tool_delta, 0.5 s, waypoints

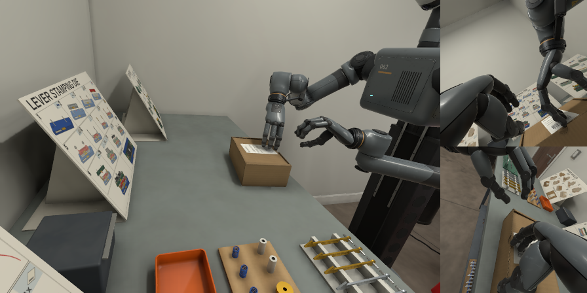R 229 275 780, 1 100 8, -21 8 -97, 67, tips 17 4 124, 27 89 125, 6 87 124, -16 89 121. L 287 217 672, -84 55 3, 55 84 3, 26, tips 17 -25 124, 25 -68 124, 6 -68 124, -14 -68 121. Base. Camera 369, 4 38 92, 99 -11 0

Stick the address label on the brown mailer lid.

R457443445497502538517t500492500i501508500m500510501r499506500 L491502478500500500555t500528500i503472500m500472500r497473500 B500500500
